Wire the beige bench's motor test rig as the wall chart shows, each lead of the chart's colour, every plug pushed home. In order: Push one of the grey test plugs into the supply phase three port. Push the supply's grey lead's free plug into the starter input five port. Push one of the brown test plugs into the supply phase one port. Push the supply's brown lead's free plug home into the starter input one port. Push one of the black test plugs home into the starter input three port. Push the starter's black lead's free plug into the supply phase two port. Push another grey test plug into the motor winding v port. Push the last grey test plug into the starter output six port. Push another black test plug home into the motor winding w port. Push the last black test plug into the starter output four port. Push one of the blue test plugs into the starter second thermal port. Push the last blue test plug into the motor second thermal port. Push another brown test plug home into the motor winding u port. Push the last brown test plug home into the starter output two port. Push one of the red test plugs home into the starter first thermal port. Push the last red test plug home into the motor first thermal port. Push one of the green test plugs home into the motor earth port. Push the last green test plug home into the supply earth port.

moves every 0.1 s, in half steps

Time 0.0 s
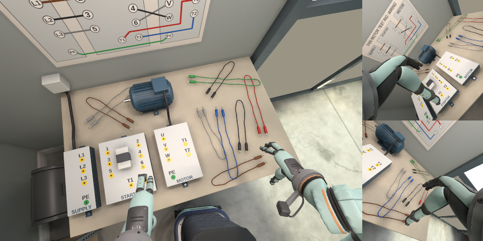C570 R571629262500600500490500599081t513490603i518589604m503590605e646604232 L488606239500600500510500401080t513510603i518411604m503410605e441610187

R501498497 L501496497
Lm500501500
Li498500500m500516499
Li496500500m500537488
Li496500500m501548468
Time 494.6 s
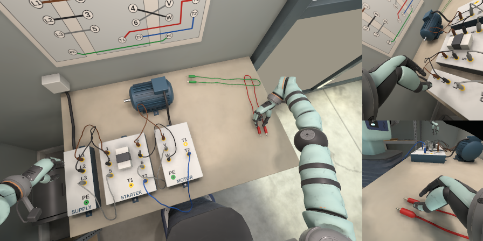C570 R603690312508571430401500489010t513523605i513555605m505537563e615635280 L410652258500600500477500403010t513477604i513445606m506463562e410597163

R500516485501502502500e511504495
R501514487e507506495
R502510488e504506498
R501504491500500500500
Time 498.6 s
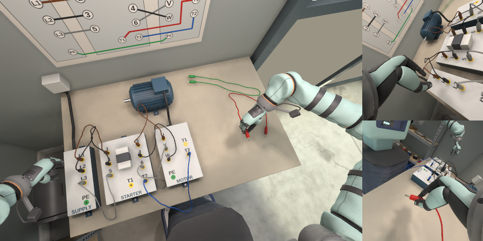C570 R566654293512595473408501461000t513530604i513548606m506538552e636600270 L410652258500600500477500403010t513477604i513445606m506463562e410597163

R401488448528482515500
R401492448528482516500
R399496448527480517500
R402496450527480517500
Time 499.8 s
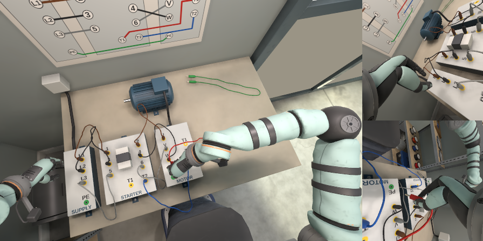C570 R499652262470591527433500426000t515530604i513549606m506538552e596595282 L410652258500600500477500403010t513477604i513445606m506463562e410597163

R402504451521482524500
R402506450518482523500
R400510452516484524500
R406520456516484524500
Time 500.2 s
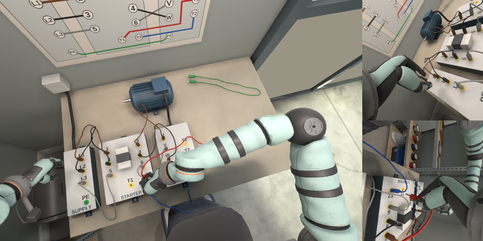C570 R476653252451581534443500418000t515530604i513549606m506538552e576597280 L410652258500600500478500403010t513477604i513445606m506463562e410597163

R419532460513486521500
R446546473509490518500e447554492
R473558487508492514500e471564499
R491556495e492574506
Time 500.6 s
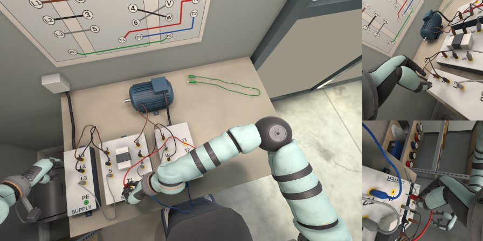C570 R463663245439571534451500413000t515530604i513549606m506538552e564608278 L410652258500600500478500403010t513477604i513445606m506463562e410597163

R501546497t501524489i505474487e498570505
R504526498t500517494i503481492e501540502
Rt500512496i503486494
R501498497
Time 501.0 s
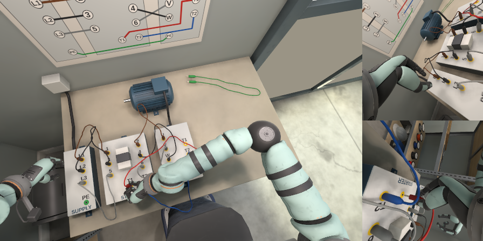C570 R463669245438570534451500413001t514530604i517549606m506538552e564617279 L410652258500600500477500403010t513477604i513445606m506463562e410597163

Ri499485494
Rt502514495
hold
hold
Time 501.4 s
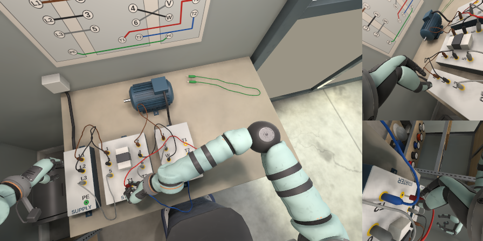C570 R462669245438570535451500413001t514529604i515549606m506538552e564617279 L410652258500600500477500403010t513477604i513445606m506463562e410597163

hold
hold
R502498499
hold
hold
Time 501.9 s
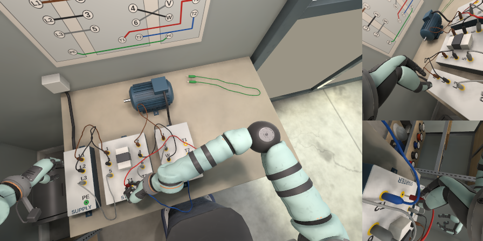C570 R462670246438570535451500413001t514529604i515549606m506538552e564617279 L410652258500600500477500403010t513477604i513445606m506463562e410597163

Rt503514495i501486494
hold
R503496497501500502500
R506500498500500506500
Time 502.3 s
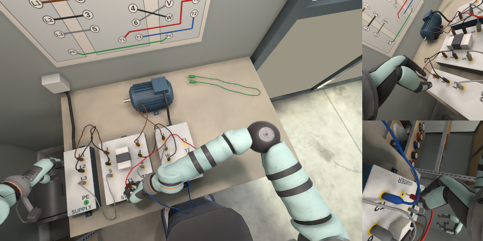C570 R462670245437570535451500413001t516529605i513548605m506538552e564618279 L410652258500600500477500403010t513477604i513445606m506463562e410597163

R511502500498500512500
R513502499496500512500
R513504499496500512500
R504502498e513538499
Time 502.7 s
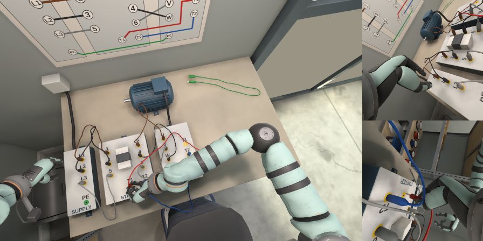C570 R464671246432565533451494413001t516529605i513548605m506538552e569627281 L410652258500600500477500403010t513477604i513445606m506463562e410597163

R497502497t498514495e501524497
R495502498501500502500e494510496
R495504498e492504497
R499504498e495502498
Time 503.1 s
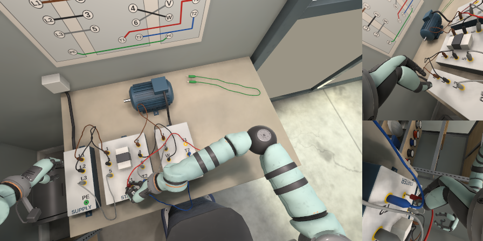C570 R463672245431564533451493413001t514529604i513549605m506538552e569630280 L410652258500600500478500403010t513477604i513445606m506463562e410597163

R504504498e497504499
R504504500t501516494i503483493e500504500
R503506501t502519492i504480491e499506498
R502496499t502522491i504477490e497498499
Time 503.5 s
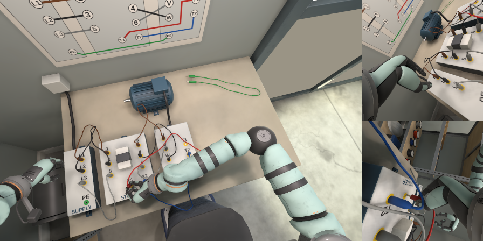C570 R463672245431564533452493413001t513530604i513549605m506538552e569631280 L410652258500600500477500403010t513477604i513445606m506463562e410597163

Re496494500
hold
Ri504477489
hold
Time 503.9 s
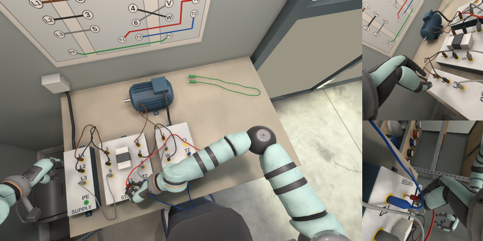C570 R463672245431564533451493413001t513530604i514549606m506538552e569630280 L410652258500600500477500403010t513477604i513445606m506463562e410597163

hold
R502492499t503526488i505473486
R502486499t504529486i506471484
Rt502522490i504477489e500502500
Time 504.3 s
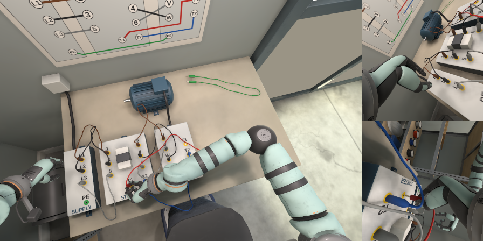C570 R463671246431564533451493413000t513530604i514549606m506538552e569629280 L410652258500600500477500403010t513477604i513445606m506463562e410597163

R503494497t501514495i502484494
Ri502485494
hold
hold
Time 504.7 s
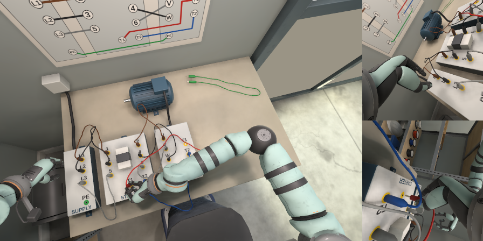C570 R463670245431564533451493413001t513530604i513549606m506538552e569630280 L410652258500600500477500403010t513477604i513445606m506463562e410597163

L502498480
L501498461
L500494446
L497494434
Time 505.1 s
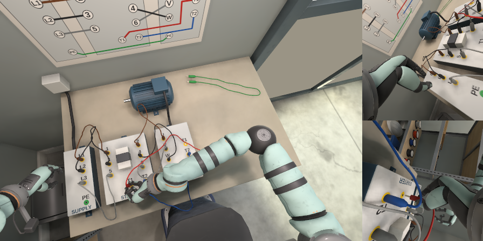C570 R463670245431564533452493413001t513529604i513549606m506538552e569630280 L410652251500600501478500403010t513477604i513445606m506463562e416585160

L493494419e533466450
L491496404e533484433
L493498397e535494427
L493498397e536506425
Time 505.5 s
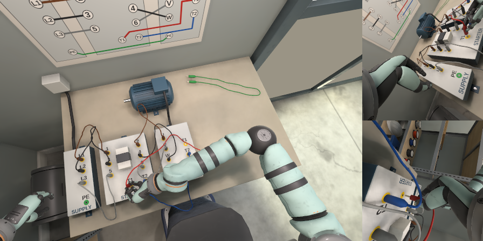C570 R463670245431564533452493413001t513529604i513549606m506538552e569630280 L408652231500600501478501402010t513477604i513445606m506463562e425579146

L494496407e534514430
L498498425e529518445
L500498457e514514471
L500498485
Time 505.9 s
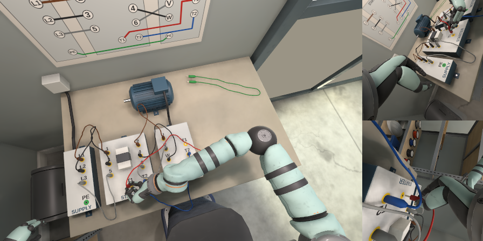C570 R463670245431564533451493413001t513529604i513549606m506538552e569630280 L407652215500600501478501403010t513477604i513445606m506463562e432582133

hold
hold
hold
hold
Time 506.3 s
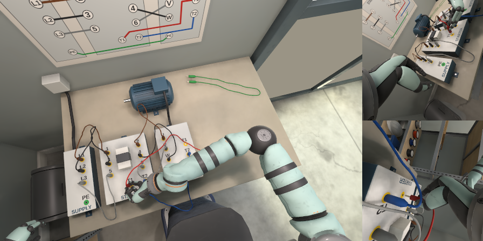C570 R463670245431564533451493413001t513529604i513549606m506538552e569630280 L406652215500600501477500403010t513477604i513445606m506463562e432582133

R506498498 L504496498
R509500501
R512502502
R511502500
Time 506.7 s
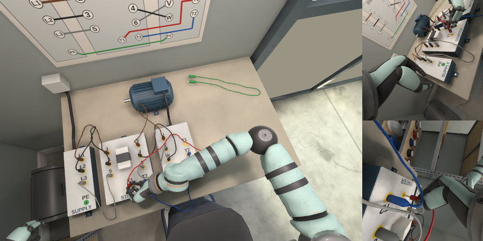C570 R464671246431564533451493413001t513529604i513549606m506538552e570631280 L406652215500600500477500403010t513477604i513445606m506463562e432582133

R504500498
R497502497
R495502498
R496502500
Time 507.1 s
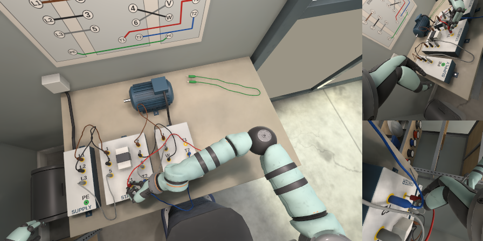C570 R463672246431564533451493413001t513529604i513549606m506538552e570631280 L406652215500600500477500403010t513477604i513445606m506463562e432582133

R500502500
R504502498
hold
hold
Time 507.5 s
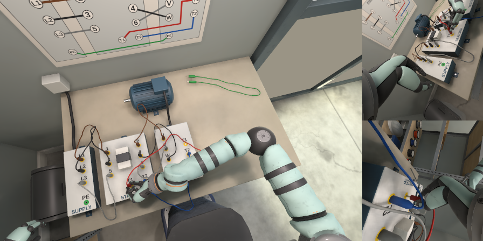C570 R463673246431564534451493413001t512529604i513549606m506538552e570632280 L406652215500600500477500403010t513477604i513445606m506463562e432582133

Ri503484494
Rt502514495i503485494
hold
Rt502516494i502483493
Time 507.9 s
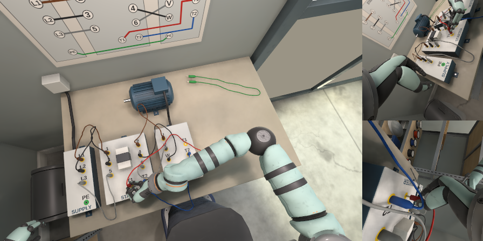C570 R463673246431564533451493413001t512530604i514549606m506538552e570632280 L406652215500600500477500403010t513477604i513445606m506463562e432582133

Rt502519492i502480491
Rt502515495i503484494
R504500498t502514495i503485494
R504502498t502516494i501483493
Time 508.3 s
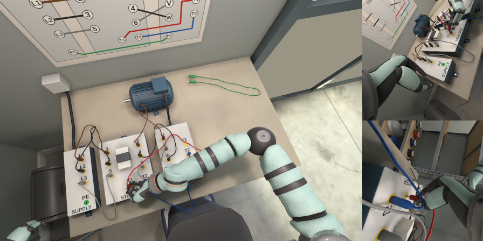C570 R463673245431564533451493413001t513530604i516549606m506538552e570632280 L406652215500600500477500403010t513477604i513445606m506463562e432582133

R502504499t502519493i501480491
R503506501t502522491i502477489
R503506501t503524489i503474487
Rt504527487i504472485
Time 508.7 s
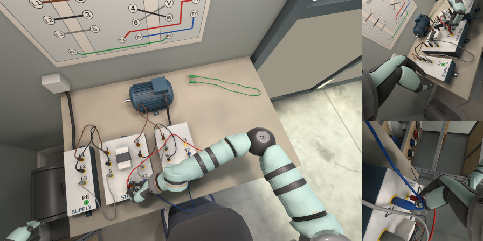C570 R463674245431564533451493413000t511530604i514549606m506538552e570633280 L406652215500600500477500403010t513477604i513445606m506463562e432582133

Rt505528486i505471484
hold
hold
Rt505528486i506470484
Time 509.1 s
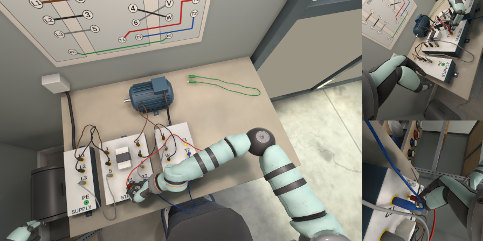C570 R463674245431564533451493413000t511531604i513549606m506538552e570633280 L406652215500600500477500403010t513477604i513445606m506463562e432582133

hold
hold
R503504501
R503508501
Rt504520491i504478489m500500502
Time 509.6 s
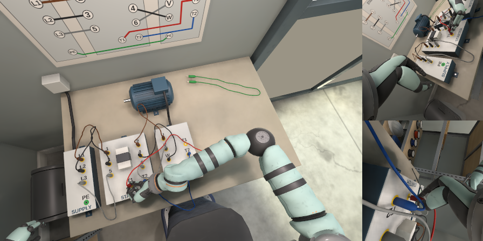C570 R463674245431564533451493413000t511531604i513549606m506538552e570634279 L406652215500600500477500403010t513477604i513445606m506463562e432582133

Rt503504498i501494497m500499504
Rt502493500i499506499m500499508
Rt502491501i499508500m500499505
Rt502491501i499508500
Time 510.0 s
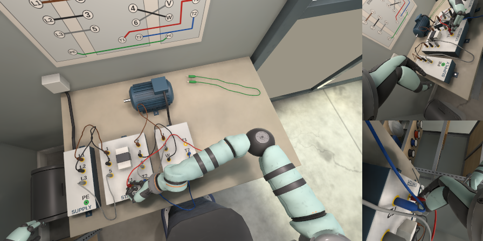C570 R463675245431564534451493413005t511527604i513553605m506536559e570634279 L406652215500600500477500403010t513477604i513445606m506463562e432582133

Rt503492501i500505500m500500502
Rt503494500i500501500
R504500500t503495500
Rm499500502
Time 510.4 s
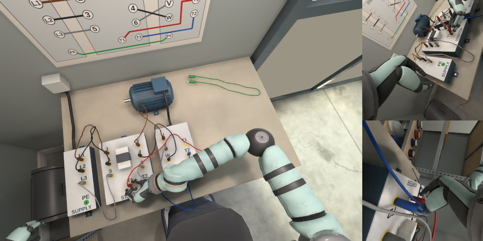C570 R463675245431564534451494413013t512521604i513557605m506536560e570634279 L406652215500600500477500403010t513477604i513445606m506463562e432582133

R504500500
R516492496t502498500
R525484492497500499500
R524476490491500484500e497446510
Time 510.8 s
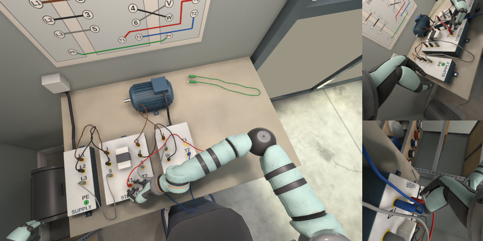C570 R466674245432565534451494413014t514520604i513557605m505536562e572634280 L406652215500600500477500403010t513477604i513445606m506463562e432582133

R520470490485498469500t501500500e476398505
R512466493480500461500
R506462498477502453500
R498460501475500450500t499502500
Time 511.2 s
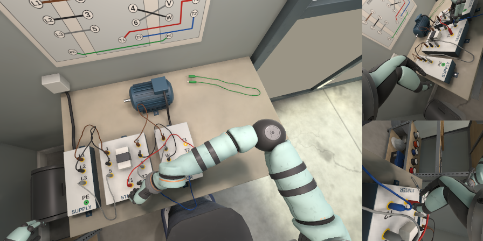C570 R469668244454586524449496414014t515520604i513557605m505536562e565613279 L406652215500600500477500403010t513477604i513445606m506463562e432582133

R494462502475500450500t498502500
R490470513476500452500t498502500
R485478521476500456500
R482488525482500466500
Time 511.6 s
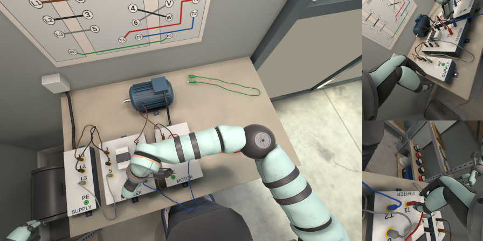C570 R467662246489599506448499414013t513522604i513557605m505536562e553610273 L406652215500600500477500403010t513477604i513445606m506463562e432582133

R482496525488500477500
R492496516495500487500
R500496504
hold
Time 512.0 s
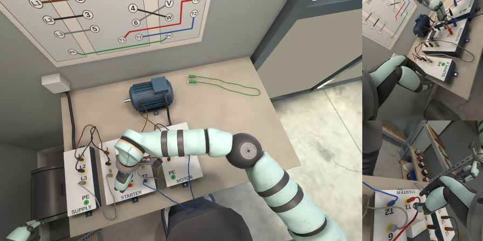C570 R464661249500600500449500414012t513522604i513557605m505536562e546610268 L406652215500600500477500403010t513477604i513445606m506463562e432582133

hold
hold
hold
Rt504502500i500503500m500500501
Rt524513498i500518500m500500512
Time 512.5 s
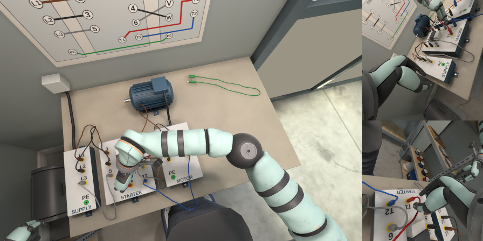C570 R464661250500600500449500414012t513522604i513557605m505536562e546610268 L406652215500600500477500403010t513477604i513445606m506463562e432582133

Rt540529488i502539494m498524538
Rt540543474i507554481m498568538
Rt519550463i508543480m499586515
Rt498542467i507525484m500570491
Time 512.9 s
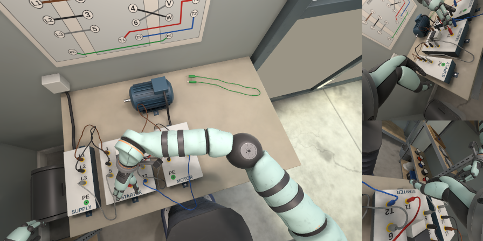C570 R464661250500600500449500414027t559560584i518608593m503591606e546610268 L406652215500600500477500403010t513477604i513445606m506463562e432582133

Rt491526479i504509492
Rt497509491i502497502m501509494
Rt497498504i499463515m501482511
Rt496486514i497428500m501433510
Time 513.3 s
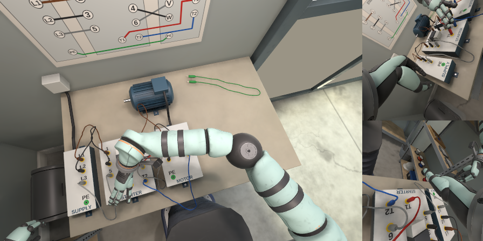C570 R464661250500600500449500414018t552584564i521608592m504621594e546610268 L406652215500600500477500403010t513477604i513445606m506463562e432582133

Rt487477520i496427470m501412477
Rt481475517i497454455m501431454
Rt483484510i498485466
Rt488490505
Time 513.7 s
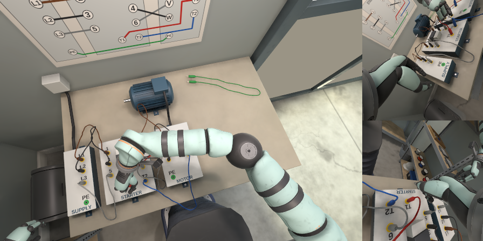C570 R464661250500600500449500414000t535560585i517536559m505533564e546610268 L406652215500600500477500403010t513477604i513445606m506463562e432582133

Rt496496501i500500495m500500493
Rt498497500i500500497m500500495
R504508498m500501496
R503530497
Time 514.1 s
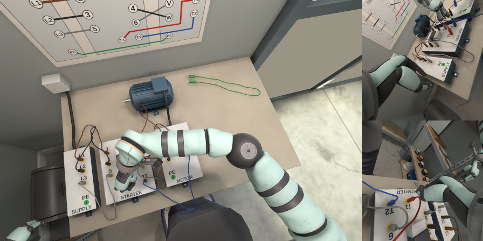C570 R464662250500600500449500414000t530556586i517535554m505533555e546611268 L406652215500600500477500403010t513477604i513445606m506463562e432582133

R503542497
R503542497
R503538497
R504532498
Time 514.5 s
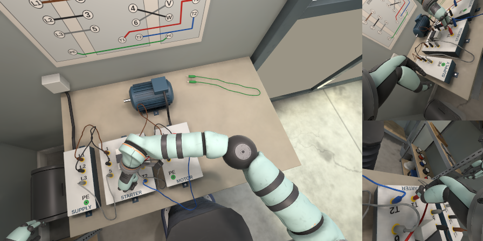C570 R464672249500600500448500414000t530555586i517535554m505534553e546616268 L406652215500600500477500403010t513477604i513445606m506463562e432582133

R504526498
R503518497501500502500
R503512497m499501501
R503512497
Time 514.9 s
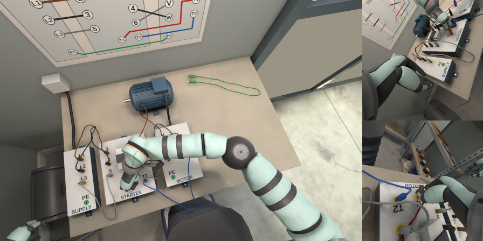C570 R464676249499600500448499414000t530555586i517535553m505533553e546619268 L406652215500600500477500403010t513477604i513445606m506463562e432582133

R501512497
R503514497
R504516498m500500502
R504520498i501501500
